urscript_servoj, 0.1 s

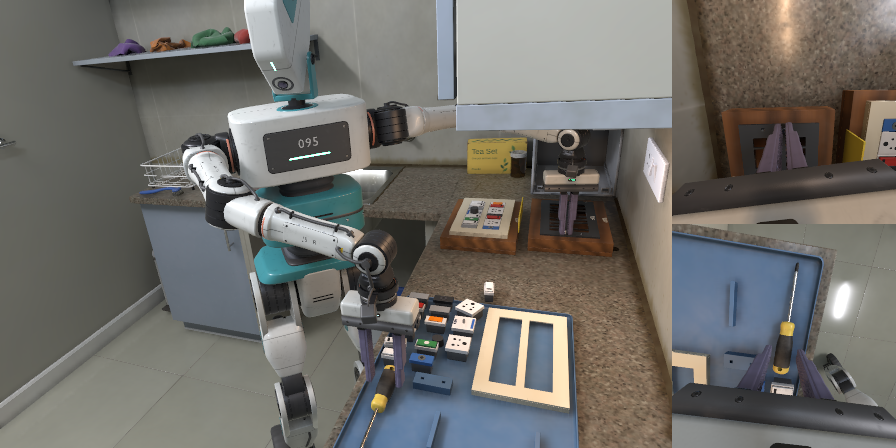R joints 86 -3 -103 48 97 -78 -92, 559 8 44, 0 0 -100, -62 -79 0, 46. L joints 103 112 -110 87 86 -82 125, 221 673 59, 0 0 -100, -51 -86 0, 8. Torso joints 383. Base. Camera 1238 -209 666, -90 21 -39, 27 96 -11
servoj([1.5083, -0.0529, -1.8062, 0.8296, 1.6855, -1.3609, -1.5985]) # right
rq_move(164) # right
servoj([1.8016, 1.9540, -1.9147, 1.5176, 1.4955, -1.4343, 2.1855]) # left
rq_move(240) # left
set_torso([0.383])
set_base([0.000, 0.000, 0.0000])

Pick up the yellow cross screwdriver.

servoj([1.4788, -0.0600, -1.8125, 0.8151, 1.6682, -1.3385, -1.6043]) # right
servoj([1.7728, 1.9505, -1.9025, 1.5142, 1.5092, -1.4222, 1.7028]) # left
rq_move(255) # left
set_base([0.000, 0.000, 0.0002])
